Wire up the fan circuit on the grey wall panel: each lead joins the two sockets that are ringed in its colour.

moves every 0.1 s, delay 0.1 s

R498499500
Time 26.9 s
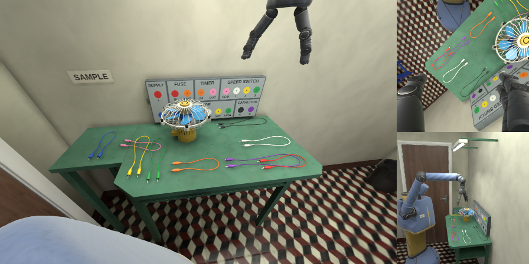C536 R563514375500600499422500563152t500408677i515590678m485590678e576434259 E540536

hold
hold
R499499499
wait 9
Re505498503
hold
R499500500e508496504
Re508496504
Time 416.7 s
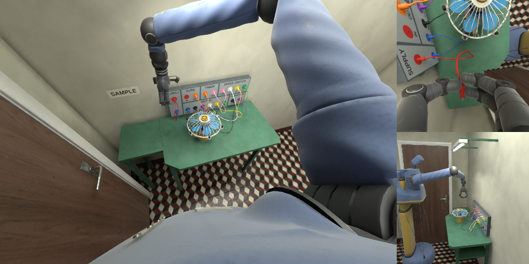C553 R455628409495600500493500400000t500486658i515503659m485513661e562510381 E488553

R526487529500536500500e516500499
R527493529500536499500e513494497
R528500528500536499500e511499499
R526506527501536499500e512510502
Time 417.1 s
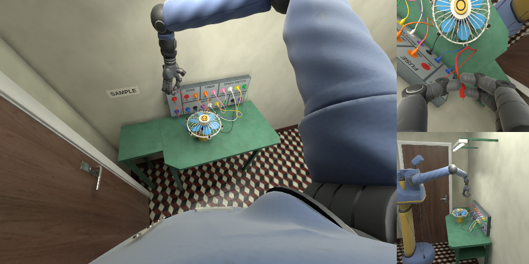C553 R465624420496600501449499414000t500486658i515503659m485513661e567508380 E488553

R526521524501535500500e512524506
R524532522501533500500e511530507
R521542518500529500500e507536508
R516544514500524500500e502537508
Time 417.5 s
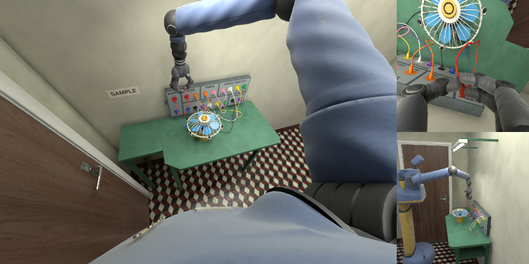C553 R476632432497600503413499451000t500486658i515503659m485513661e573515381 E488553

R511539510501518500500e501531506
R506531507502512500500
R503525505502506500500
R500521504502502500500
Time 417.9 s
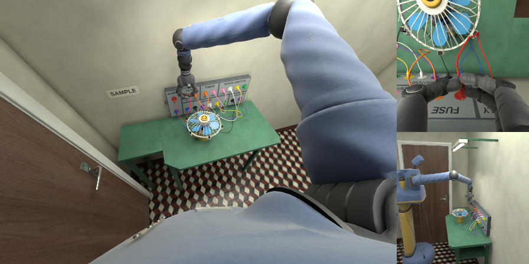C553 R482650437499600504402499479000t500486658i515503659m485513661e574529384 E488553

R499520504502501500500t500510495i500493496m500489495
R498517505502500501500t500509495i500494496m500490495
R499513503502500501500
R499508501
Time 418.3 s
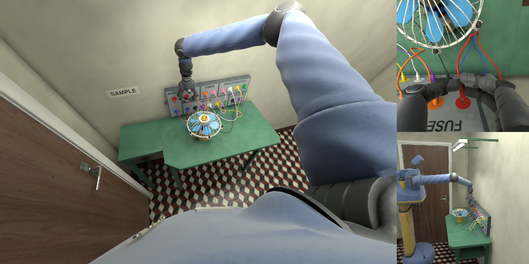C553 R482658440498600506402499480000t500486658i515503660m485513661e573534385 E488553

hold
hold
R499498498501500500500
hold
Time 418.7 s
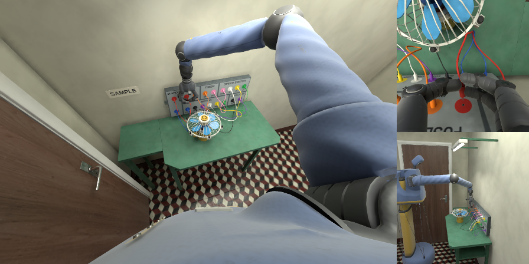C553 R481661440498600507402499480000t500486658i515504660m485513661e573535385 E488553

hold
hold
hold
R499499502501501500500
R498499504502501501500
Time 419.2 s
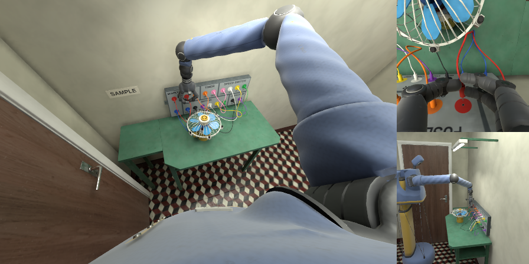C553 R481661440498600508402499480000t500486658i515504660m485513661e573535385 E488553

R497499504503501501500
R498499503503502500500
R498499502502501500500
R498499501502501500500
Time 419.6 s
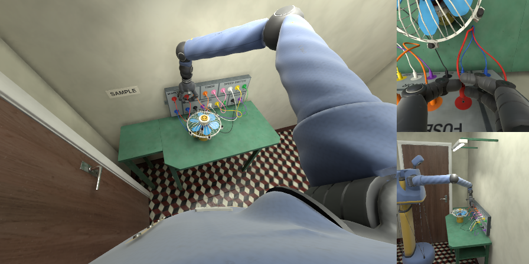C553 R481661442497599511402499482000t500486658i515504660m485513661e573536385 E488553

R499500501e496502501
R499501502e494502501
R498502503
R498503502
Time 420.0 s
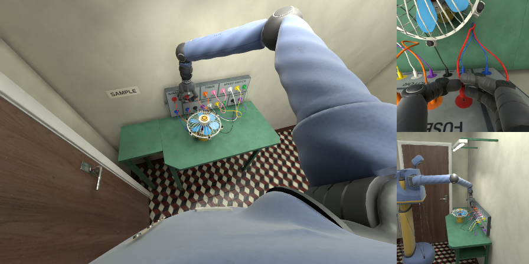C553 R480662444497599513401499483000t500486658i515504660m485513661e572536385 E488553

R498500502
R498498503
R498497505t500510494i500493495m500489494
R498497506t500511494i500492495m500488494
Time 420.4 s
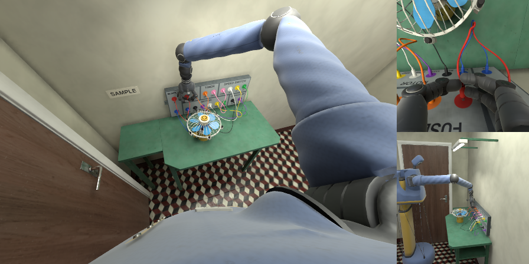C553 R480662445497599513401499483000t500486658i515504660m485514661e571536385 E488553

R497498508t500513493i500491495m500487493
R496498509i500491494m500486492
R497498508
R498498506
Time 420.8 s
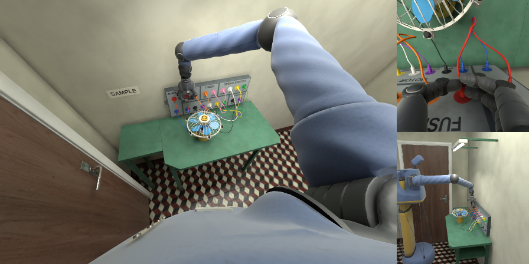C553 R479662448497599512402499483000t500486658i515503660m485514661e569537386 E488553

R499498503
R500498500
R500498499
hold
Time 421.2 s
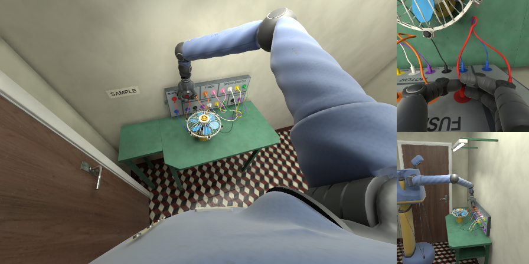C553 R479662448497599513402499483000t500486658i515503659m485514661e569537386 E488553

hold
R499498498
hold
hold
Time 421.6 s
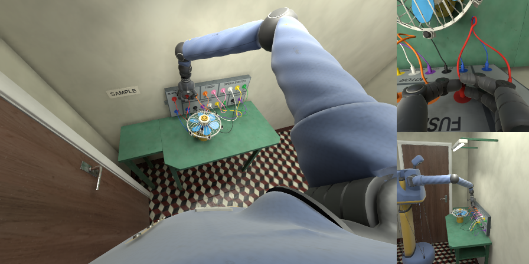C553 R479662448497599513402499483000t500486658i515503659m485513661e570537385 E488553

hold
Rt500511493i500493495m500488493
Rt500500499i500506501m500500499
Rt500483504i500519505m500516503
Rt500478505i500527506m500521505
Rt500477505i500529505m500525505
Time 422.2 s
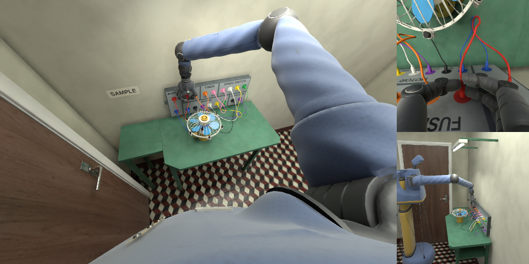C553 R479662448497599513401499483009t500482659i515510661m485517662e570537385 E488553

Rt500487502m500520502
Ri500510501m500515501
Rt500498501i500503500m500510500
Rm500506500
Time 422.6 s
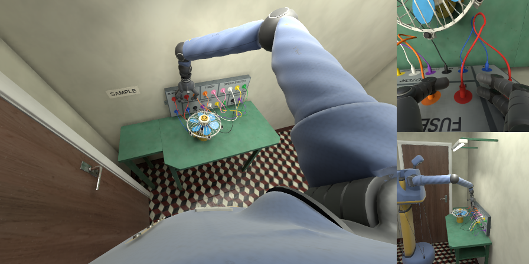C553 R479662448497599513402499483057t500460663i515538666m485541666e570537385 E488553

Rm500503500
R499495499m500501500
R500487497m500499500
R502483493499500500500
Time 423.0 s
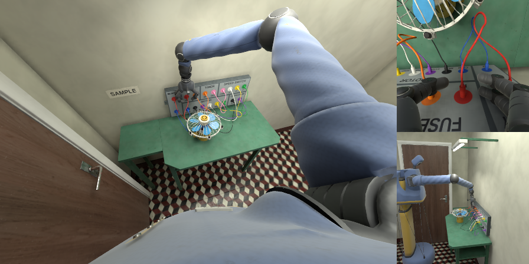C553 R479661447497599513402499482059t500460665i515538666m485545666e571536385 E488553

R505485486499499500500m500497500
R508490480499498500500m500496500
R512493475499498499500m500495500
R516494468498497498500e520493496
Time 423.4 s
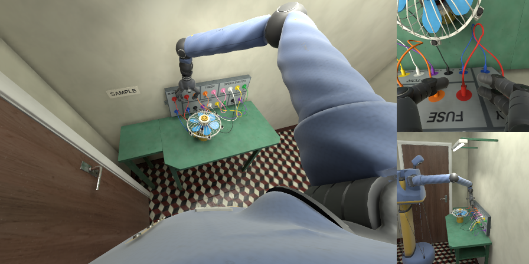C553 R482657443497599512402499481058t500460665i515538666m485542666e576533384 E488553

R521493458497495498500e525493495
R525491450497494498500e531493493
R528490445497494498500e534491491
R529490442497494498500e534492490
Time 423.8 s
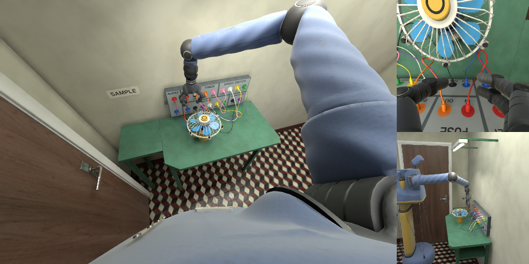C553 R491654426498600510403501475057t500460665i515538666m485539666e587529382 E488553

R529491442497493498500e534493489
R528494443496493498500e532495489
R528499444496493498500e531499489
R527505446497493498500e529504490
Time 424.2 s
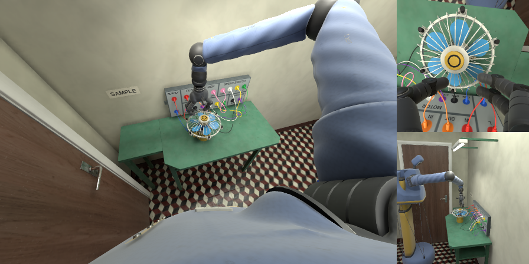C553 R504651403500600507406502465057t500460665i515538666m485539666e602525377 E488553

R527512445497493499500e528511490
R525517446496493500500e529513490
R524518448496493500500e528514490
R520517455497494500500e522515492
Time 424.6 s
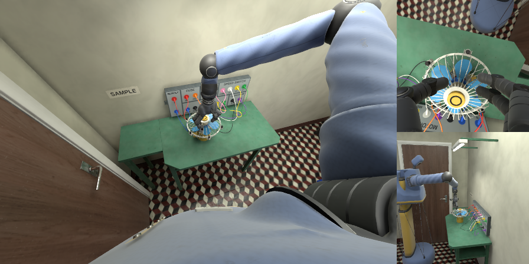C553 R516656381500600503410502456057t500460665i515538666m485539666e614528373 E488553

R515517466498496500500e516515494
R509517478498497500500e509513497
R504519490
R500520497
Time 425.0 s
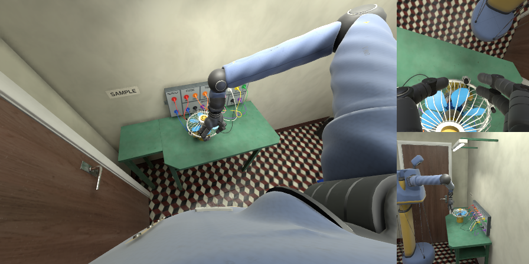C553 R523664366500600501414500450057t500460665i515538666m485539666e620533371 E488553

R500521498
R500517499
R499511499
R499506498
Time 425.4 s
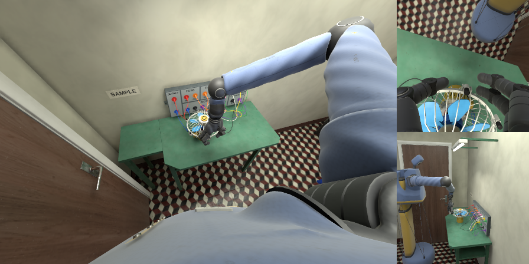C553 R523673365500600500414500449057t500460665i515538666m485539666e620540372 E488553

R499502498
hold
hold
R497498505
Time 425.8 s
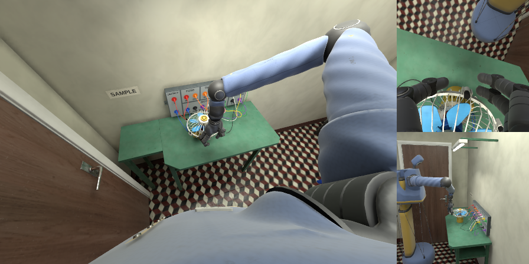C553 R523675365500600500414500449057t500460665i515538666m485539666e620541372 E488553

R494498510
R493499512
R493499511
R493498511e495497502
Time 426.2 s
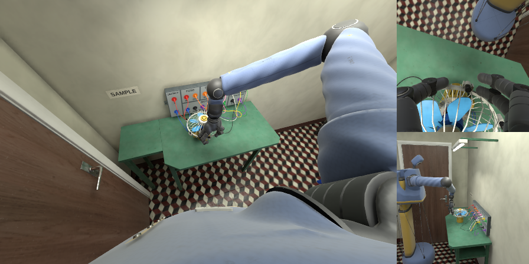C553 R521675369500600499414500449057t500460664i515538666m485539666e618541373 E488553

R493499513
R493499513
R493499513
R493499513t500501500m500499499
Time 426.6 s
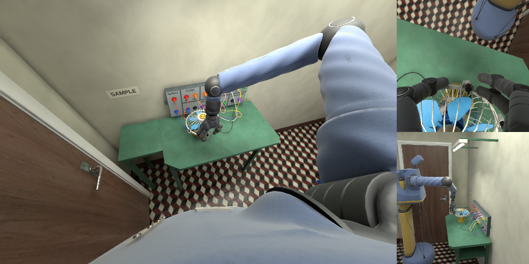C553 R519674375500600500414500449057t500460665i515538666m485539666e615540375 E488553

R493499512
R494498510
R495499508
R497499504
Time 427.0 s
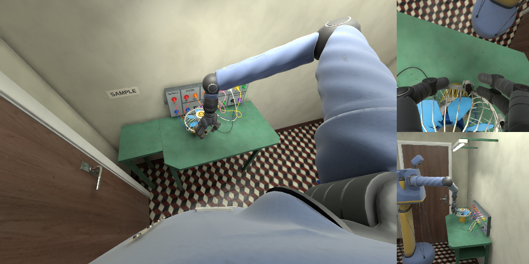C553 R517674379500600500414500450056t500460664i515538666m485539666e613540375 E488553

Rm500498500
hold
hold
R497499504
R495499508
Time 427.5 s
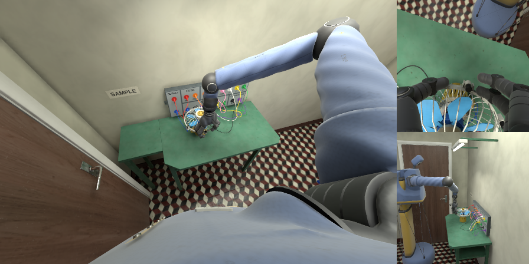C553 R516675380500600500414500449056t500460665i515538666m485539666e612540376 E488553

R494498510t500500501
R494498510m500498500
R494499510
R494499510e494499502
